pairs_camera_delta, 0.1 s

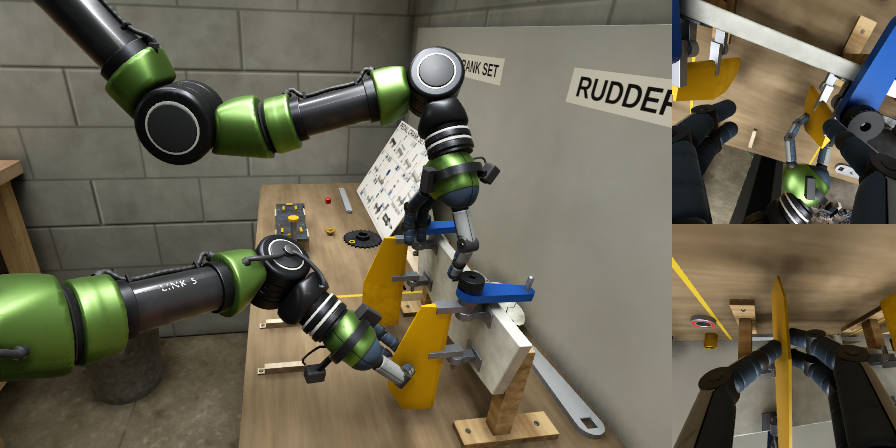R 96 204 583, 67 50 55, -37 -42 83, 1, tips 0 -10 145, 12 10 146, -12 8 147. L 146 41 590, -5 88 47, 38 45 -81, 83, tips 0 47 146, 12 -53 146, -12 -53 147. Base. Camera 539, 3 -90 -43

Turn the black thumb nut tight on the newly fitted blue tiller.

R: position x=+1 y=+0 z=+0 rotation rx=-0.1 ry=-0.1 rz=+0.0 grip=-1 thumb thumb_x=+0 thumb_y=+14 thumb_z=-7 index index_x=+0 index_y=-13 index_z=-6 middle middle_x=+0 middle_y=-13 middle_z=-6 | L: position x=+18 y=-2 z=+3 rotation rx=+0.1 ry=-0.3 rz=-0.2 grip=+2 thumb thumb_x=+0 thumb_y=+2 thumb_z=+0 index index_x=+0 index_y=+0 index_z=+0 middle middle_x=+0 middle_y=+0 middle_z=+0
